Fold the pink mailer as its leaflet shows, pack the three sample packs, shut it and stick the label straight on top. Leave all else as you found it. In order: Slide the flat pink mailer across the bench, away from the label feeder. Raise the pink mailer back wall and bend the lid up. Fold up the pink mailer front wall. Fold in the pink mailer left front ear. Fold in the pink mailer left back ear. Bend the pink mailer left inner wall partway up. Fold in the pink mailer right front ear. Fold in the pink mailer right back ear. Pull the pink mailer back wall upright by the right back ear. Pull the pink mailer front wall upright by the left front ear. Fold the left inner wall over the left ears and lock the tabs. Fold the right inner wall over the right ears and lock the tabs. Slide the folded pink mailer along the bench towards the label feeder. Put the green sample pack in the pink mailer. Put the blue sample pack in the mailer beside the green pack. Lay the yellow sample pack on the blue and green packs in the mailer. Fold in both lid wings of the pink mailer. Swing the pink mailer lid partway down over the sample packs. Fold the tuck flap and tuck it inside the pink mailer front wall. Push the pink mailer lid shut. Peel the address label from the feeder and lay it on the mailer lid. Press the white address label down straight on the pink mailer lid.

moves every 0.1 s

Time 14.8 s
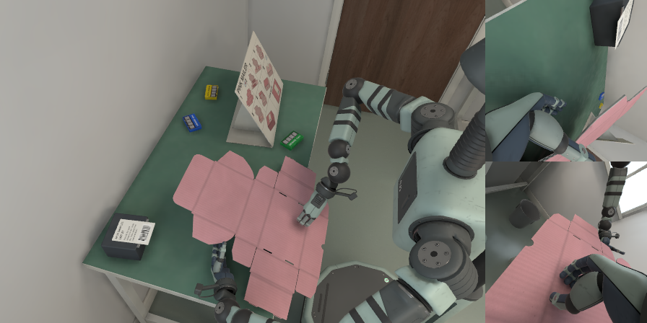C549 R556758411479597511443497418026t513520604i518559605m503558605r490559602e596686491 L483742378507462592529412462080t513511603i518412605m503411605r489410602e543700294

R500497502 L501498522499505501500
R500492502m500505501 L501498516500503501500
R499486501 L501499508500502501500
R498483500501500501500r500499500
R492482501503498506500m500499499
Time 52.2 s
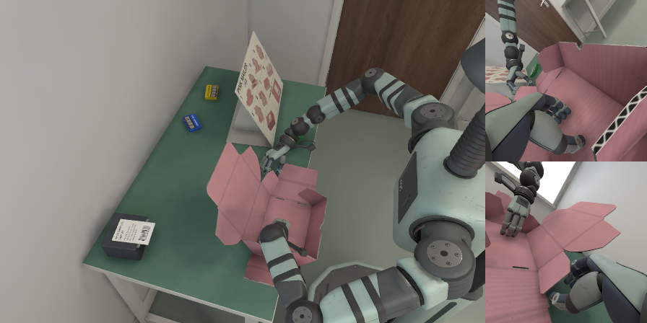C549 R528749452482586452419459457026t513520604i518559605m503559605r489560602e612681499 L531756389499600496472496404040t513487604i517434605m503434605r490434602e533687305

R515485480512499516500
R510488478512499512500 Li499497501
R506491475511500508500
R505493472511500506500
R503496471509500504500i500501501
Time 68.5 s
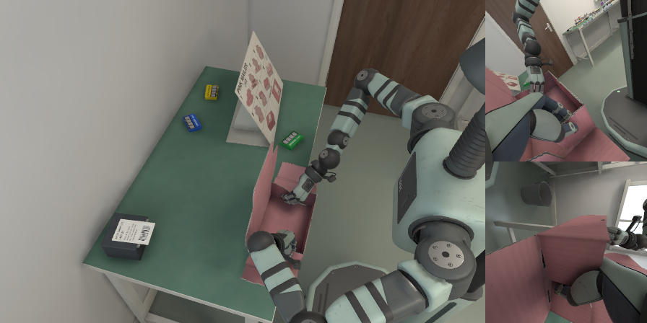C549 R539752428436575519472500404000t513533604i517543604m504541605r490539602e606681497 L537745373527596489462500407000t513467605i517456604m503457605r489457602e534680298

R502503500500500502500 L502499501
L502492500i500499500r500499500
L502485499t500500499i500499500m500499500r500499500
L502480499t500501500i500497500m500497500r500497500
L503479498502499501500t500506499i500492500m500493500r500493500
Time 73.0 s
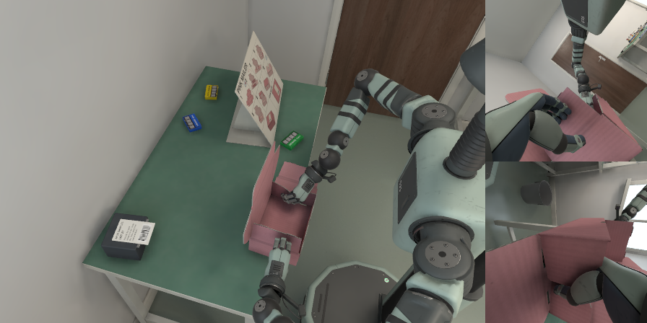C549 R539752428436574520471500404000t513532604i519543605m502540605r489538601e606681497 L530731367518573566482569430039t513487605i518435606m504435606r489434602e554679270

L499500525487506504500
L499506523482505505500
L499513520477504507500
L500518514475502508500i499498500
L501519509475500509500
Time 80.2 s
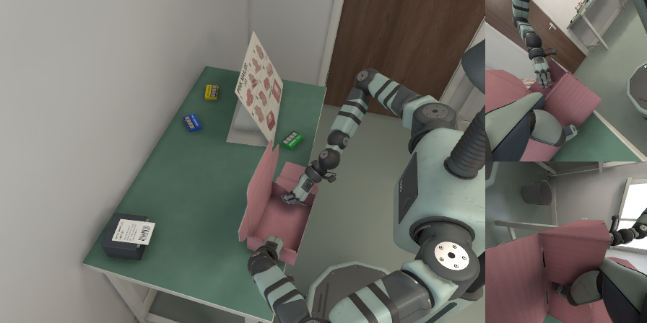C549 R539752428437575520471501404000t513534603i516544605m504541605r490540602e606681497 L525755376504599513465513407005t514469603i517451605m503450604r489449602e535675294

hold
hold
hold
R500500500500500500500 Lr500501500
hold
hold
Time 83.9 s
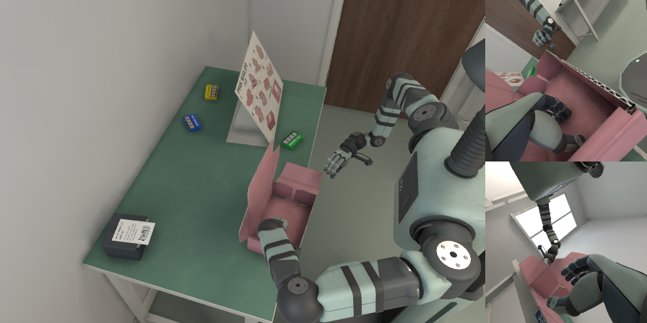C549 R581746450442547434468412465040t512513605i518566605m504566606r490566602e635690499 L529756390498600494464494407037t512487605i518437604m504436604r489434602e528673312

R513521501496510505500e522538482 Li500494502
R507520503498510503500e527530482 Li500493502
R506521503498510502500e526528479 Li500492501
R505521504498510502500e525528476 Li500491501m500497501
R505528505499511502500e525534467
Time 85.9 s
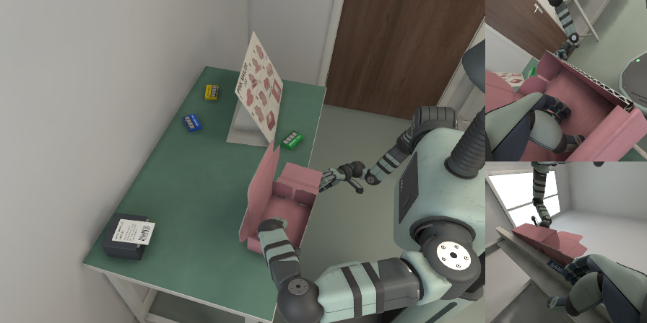C549 R575773457419538455467408482040t512513605i518566605m504566606r490566602e649724471 L529756390498600495464494407041t512487605i517434605m503433605r489434602e528673312

R503473503501497499500 Li500489500m500503501
R502468502501495498500
R499467500502494498500m499500500 Li500491500m500503501
R496466497502493497500
R493466493502491496500 Lm500503501
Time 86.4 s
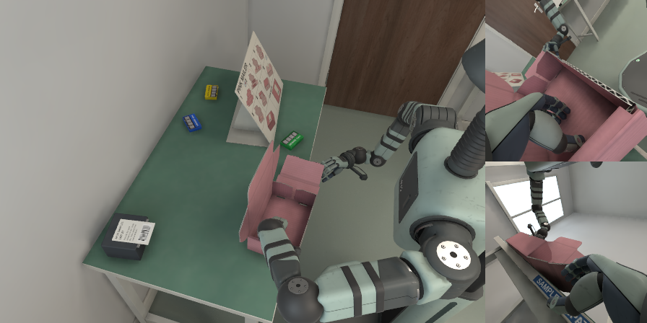C549 R575757457425543449465409476040t512513605i518566605m503565606r490566602e648705489 L529756391498600495464494407041t512487605i517432605m503434605r489434602e528673312

R490465490503489496500 Li500493500
R488466489504488496500m500501499 Lm500503501
R486468487505488495500 Li501494501
R483470485505488494500 Lm500503501
R481472483505487494500m500501500 Li501494501
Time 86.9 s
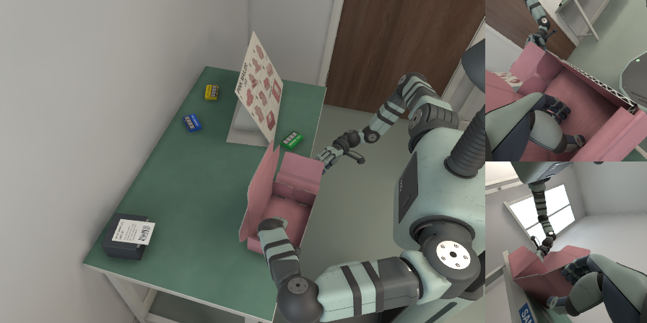C549 R569740451441553439463415462040t512513605i518565605m503565604r490566602e645684499 L529756391498600495464494407041t512487605i518433606m504434606r489434602e528673312

R479475480506486494500 Li501495501
R477479478507487494500
R476482477508487494500m500501501e491500502
R477487476509488494500 Li500496500
R479494476509490494500
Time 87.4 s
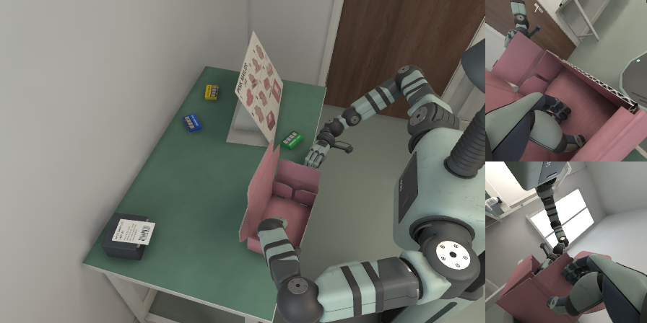C549 R558731439462566435466425443040t512513605i518565605m503566605r490566602e640680501 L529756391498600495464494407040t512487605i518433606m504435606r489434602e528673312

R480497478509491495500i499501501 Lm499502500
R481499479510492495500 Li500497500
R482501481513494494500
R483508483518495491500 Lm500501500
R486514485523496490500i500502500m500499500 Li501497500
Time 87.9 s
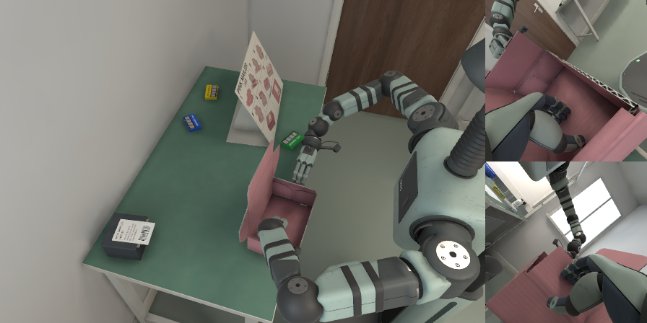C549 R549731430478583448468444424040t512513605i517564606m503566605r490566602e626685500 L529756391498600495464494407040t512487605i517433605m503436606r489434602e528673312

R491519489525498489500i500503500e465506494
R494520492525500490500 Li501498500m500500499
R495520495523500491500i500500499
R494520496519500492500i500499500m500499500 Li500499501
R494522497514500494500m500499500 Li500500501m500499501
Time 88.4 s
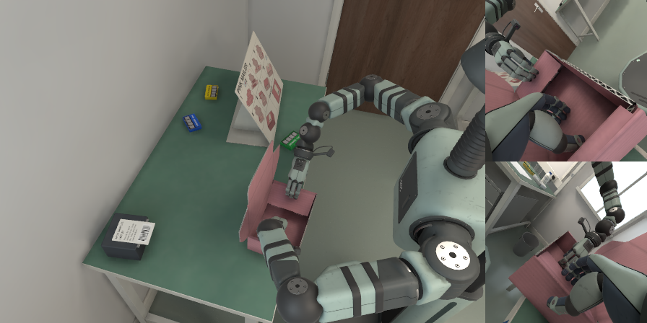C549 R546741428494599485464484408041t512513605i517566605m503566605r490566602e609687496 L529756390498600495465494407041t512487605i518432605m503435605r489434602e528673312

R496524498510500495500 Li500501501m500499501
R498523499508500496500 Li500502501
R500520499507500497500
R500515498506500498500i500498500 Li500503500m500499500
R500509498505500498500e492506494 Li500503500
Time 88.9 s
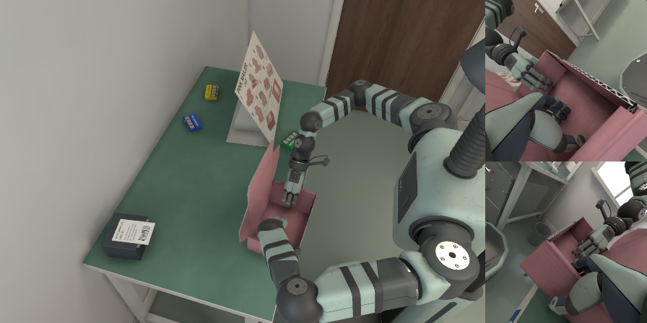C549 R544752427500600500463499407041t512513605i517566606m503566605r490566602e601689492 L529756391498600495465495407040t512487605i518432605m503435605r489434602e528673312

Rm500498500
Ri501499499
Li500504501m500498501
hold
R501500500501500500500t500503500m500499500r500497500
R503500501503500499500t500505500i499500501m500499500r500495500 Li500505500
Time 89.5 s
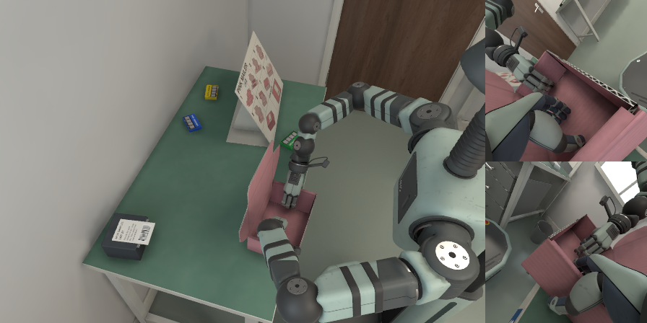C549 R544753427501600502463503407040t512513605i518566605m503566605r490566602e600690492 L529756391498600495465495407040t512487605i518433606m503435605r489434602e528673312

R505500502505500498500t500505500m500499500 Li500505500
R505500502506500497500t500505500m500499500r499500500
R504500502506500497500t500505500m500499500r500501500
R504501502505500498500t500505500m500499500 Li500505500m501498500
Rt500504500m500499500 Li500506500
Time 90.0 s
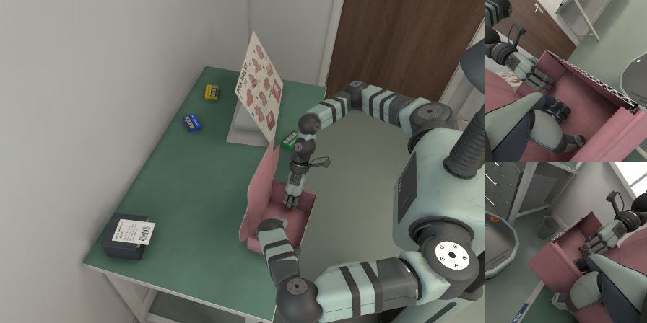C549 R546752428504599511463512408034t513521605i517567606m503567606r489566602e597689491 L529756391498600495464495407040t512487605i518433605m503435605r489434602e528673312

R504502502502500499500t500504500i501499500
Rt500504500i501500500m501499500r500499500 Li500507500m500498500
Rt500504500r500499500
Rt500504500i500500499r501499500 Li500507500m499499500
Rt500504500i500501500m500499500r501499500
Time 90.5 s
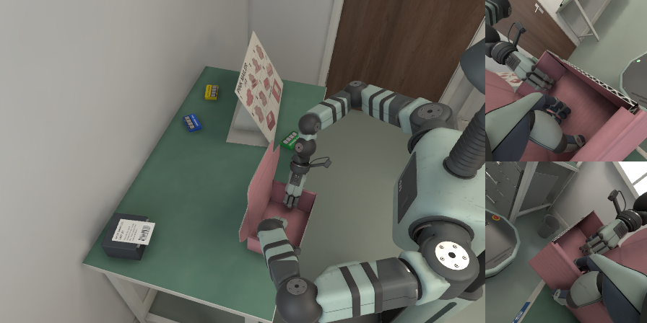C549 R546752429504599513463513408030t513527605i518569606m503569606r489567602e597689491 L529756391498600495465495407041t512487605i518433605m504433605r489434602e528673312

Rt500504500r501499500 Li500508500m499500500
Rt500504500
Rt501507497i500494499m500496499 Lm500501501
Rt502518492i500486498m501492498r500496499 Lm500501500
Rt504527486i500480497m501488498r500494499
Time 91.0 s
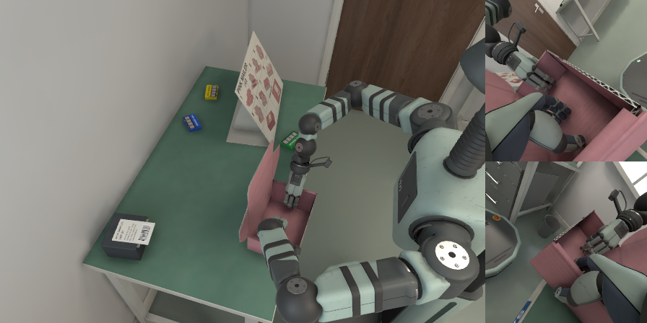C549 R547753429504599513463514408025t513531604i518568605m503568605r489567602e597689491 L529756391498600495464495407040t512487605i518434606m503433605r489434602e528673312

R502501500499500499500i499482497m501489498 Lm500501500
R502501500497500500500i499483497 Li500507499
R502500500494500502500t503525487m500491498r501495500
R501499499492500504500i500486497m500492498r501495500
R501499498490499504500t503522489i500487497r500495499
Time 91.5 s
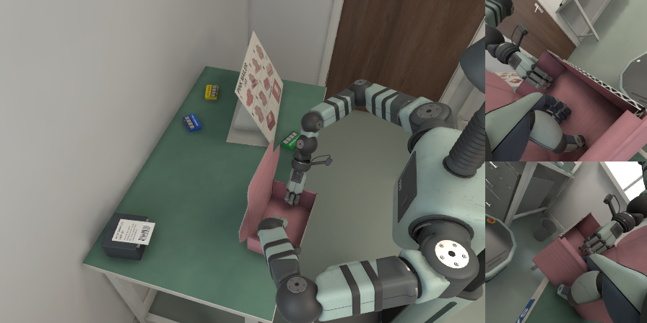C549 R547753431501600504462504407010t513538601i517560605m503561604r490561602e601689493 L529756391498600495464494407039t512487605i518435605m503435605r489434602e528673312

R500498497489499504500i500488497m500494499r500495499
R499497497490500504500t503519491i500489497m500495499r500495499
R499498498491500504500t503519490i500489497m500495499
R499498498493500504500t504520490 Li500505501m501498501
Ri500490497m501496499r500497500 Li499504501
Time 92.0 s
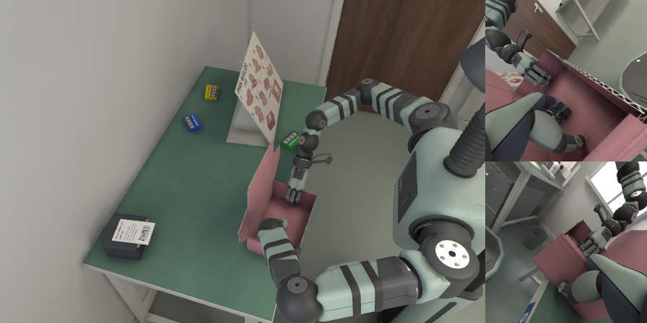C549 R548753430496599490463490408005t513540601i518557604m503557604r490558601e608690495 L529756391498600495465494407038t512487605i518436605m503435605r489434602e528673312

R499498497498500501500t503520490
Ri499489497m500495499r500496499 L500509493i499503500
Rr500496499 Li500502500
Rr500495499 Lm500498501
Li500502500
Lm499498501
R498498497 Li500501500
Lm499498501
Lm499498500
R498499497t503516492i500492498m501497499 Li500501500
R499502497t502512494i500495498m501499499r500496499
R499505497t502510496i500496499r500497499 Li500501500
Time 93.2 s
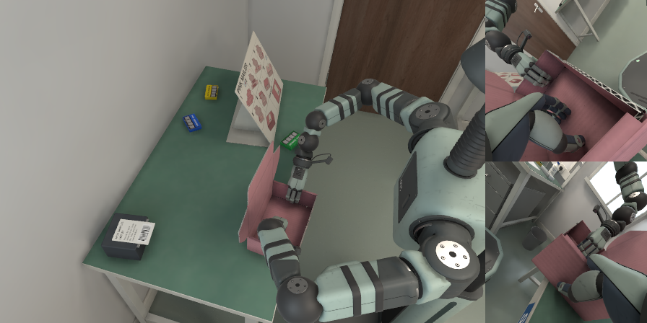C549 R548753430496599490463489408005t513539602i517556604m504557604r489556602e609690495 L529756391498600494464494407040t512487605i517435605m503434605r489434602e528673312

R499507497t501508497i500498499m500501500 Li500500501m500499501
R499509497t501506498
R499511497t501506498i500499500r500498500
R499511497t501509497r501500500 Li501500500
R500512498t501509496 Lm500500501
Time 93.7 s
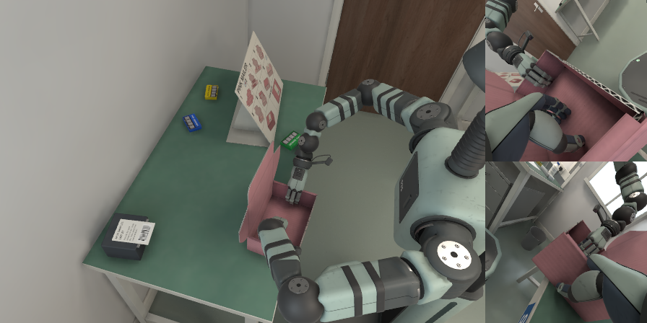C549 R547754430495599489463488408007t513537603i517556604m504558604r489556602e609690495 L529756391498600494465494407040t512487605i517435605m503433605r489434602e528673312

R500512498t501509497r500499500
R500512498t501508497r499500500 Lm500500501
R500513497 Li501499501
Ri500501500r500499500
hold
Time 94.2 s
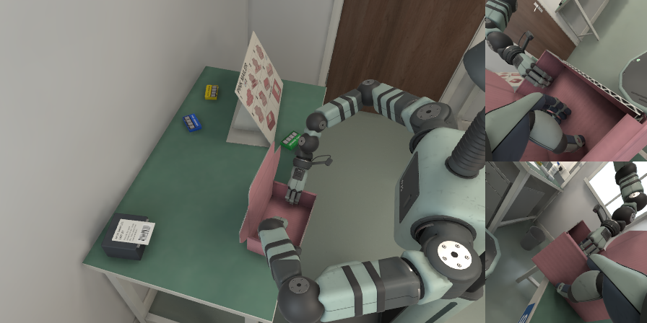C549 R547754430494599488463487408008t513537603i517557604m504558604r489556602e609691495 L529756391497600495465494407039t512487605i518436605m503434605r489434602e528673312

Li501498500
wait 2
R500511498501500498500 L500505494t500502500i501495501m500498501r501498500
R500509498502500498500 L500500494t500506500i501491501m500494501r501494500
R500506497503500497500 L500493495t500509500i500487500m500490501r500491500
R500503497503500497500 L501486497t500511500i500484499m500487500r500489500
R499502497 L499478499t500512499m500488499r500489500
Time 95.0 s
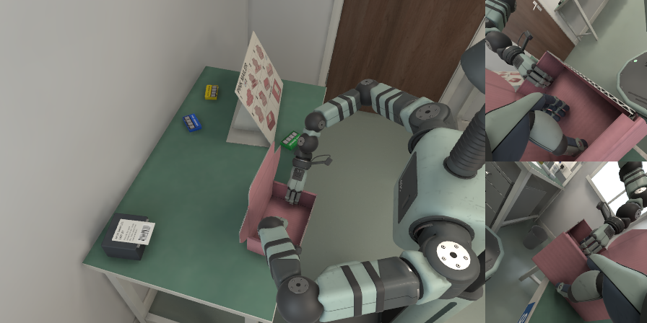C549 R547754430496600491463491407008t514537603i517557604m504558604r489556602e608690495 L529753389498600492465492407059t512495605i518422606m503424606r489425603e528670311

R497502497502501499500 L496473499t500512500i500492500m500490499r500490500
R491502500t500508497i500499500 L490467497500499500500t500512498i499494499m500491499r500492500
R483502503501502499500 L484463496500498500500i499495499r500491500
R477502506i500498500 L479465495500497500500m500496500
R474502507500502500500m500499500 L478469494501495500500t501505499e503486492
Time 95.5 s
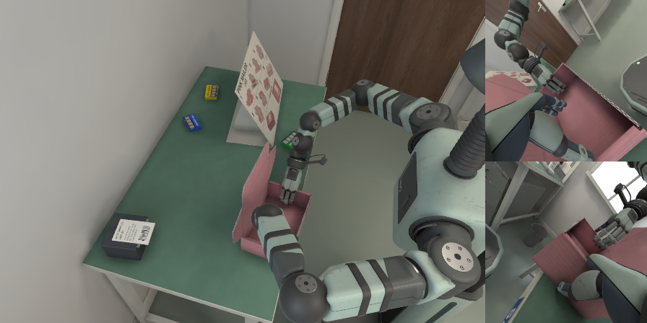C549 R541754431497600493462493408007t514539603i517558605m504558604r489557602e603690493 L523736388498600492467492406080t512509603i517412605m503411605r489411603e529660309

R471502509 L478473489503489499500t501502500e506494484
R469502510500501500500 L478478483504483499500e508499474
R469502509e476501486 L479482478506478499500
R470502509500500500500 L481484476507476500500
R476502507i500497499 L484488479507478500500
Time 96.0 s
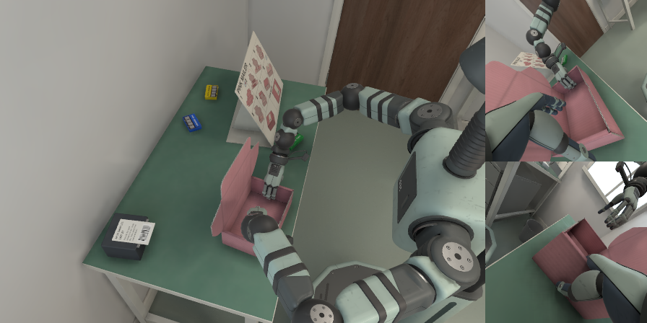C549 R526754436497600493462492408007t514539603i518557605m504558605r489557602e593689488 L512725380500600500498500400080t513511603i517411604m503410605r490410603e534659294

R482502506 L488491484506482500500
R489502504500500500500m500499500 L494497491503490500500
L498499497501496500500
hold
R500502500
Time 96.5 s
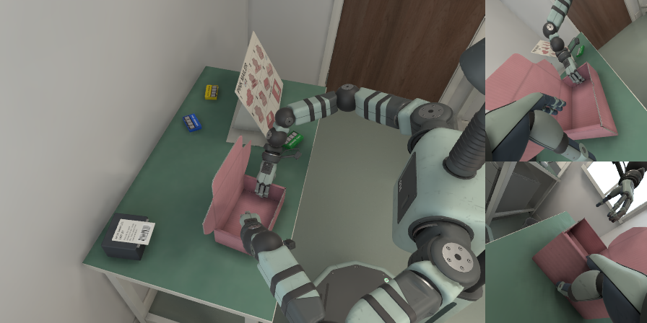C549 R521754437497600493462492408006t514539603i518557604m504558605r489557602e589688486 L508723375500600506516506401080t513511603i517411604m503410605r490410603e538660288

hold
hold
L501500501
hold
hold
L501500500
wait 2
R501500500
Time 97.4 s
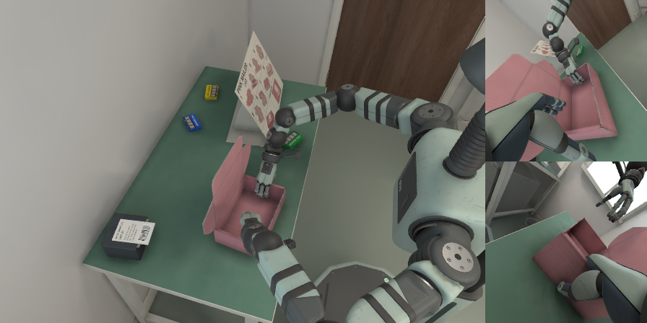C549 R521754437497600493462492408006t514539603i518557604m504558605r489557602e589688486 L508723376500600506515506401080t513511603i517411604m503410605r490410603e538660288

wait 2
Rt499506498
R501499500
hold
Rt499507497m500498499
hold
R501500500t500505498i500498499
R500501500t500501500i500499500m500499500r500499500
R500502500t500499500i500501500m500501500r500501500
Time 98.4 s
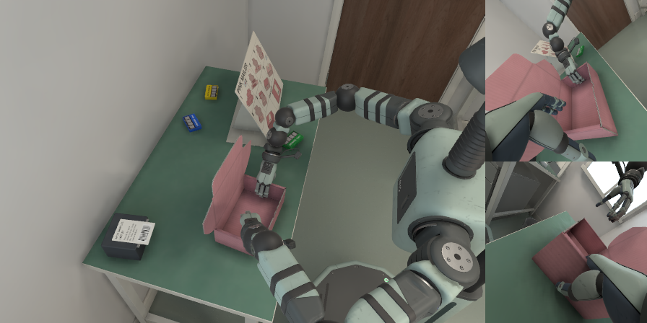C549 R521754437497600493462492408007t514538604i518558604m504558605r489557602e589688486 L508723376500600506515506401080t513511603i517411604m503410605r490410603e538660288

R500502500 L501500500
Rt500499500i500501500m500502500r500502500
Rt500499500i500502500m500502500
Rt500496500i500504500m500504500r500504500
Rt499488500i500508500m500507500r500506500
